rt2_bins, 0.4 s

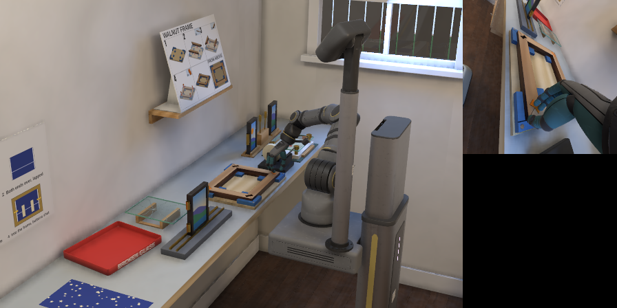R 355 -327 50, -4 -3 -100, 69 72 -5, 20, tips 12 23 104, 17 55 106, 3 55 106. Base. Camera -590 2002 1102, 41 -83 -37, -90 -44 0

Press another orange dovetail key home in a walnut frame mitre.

0 127 128 121 128 128 128 192 128 128 128 129 128 128 128 128 128 128 128 128
